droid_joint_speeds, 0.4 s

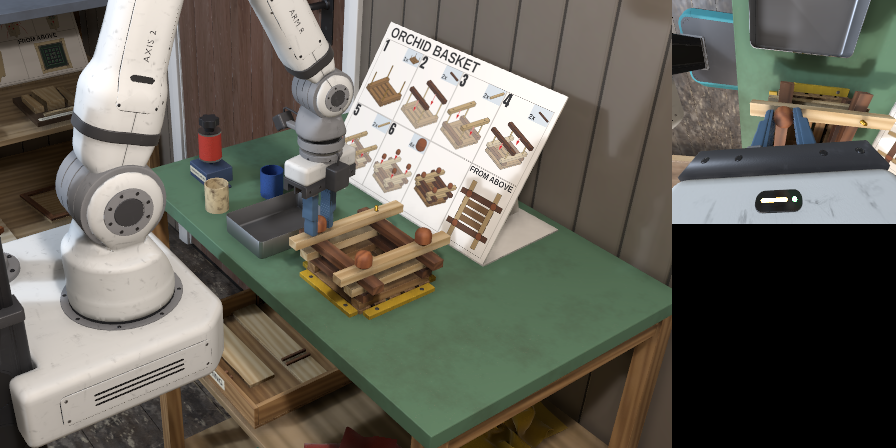R joints 2 12 140 -1 28 -103, 384 -14 94, -1 0 -100, 98 20 -1, 25. Torso joints 493. Base. Camera -320 -975 828, 52 68 -53, 81 -59 3

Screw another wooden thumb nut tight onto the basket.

[0.00, 0.00, 0.00, 0.01, 0.00, 2.24, 1.00, 0.000, 0.000, 0.000, 0.000]
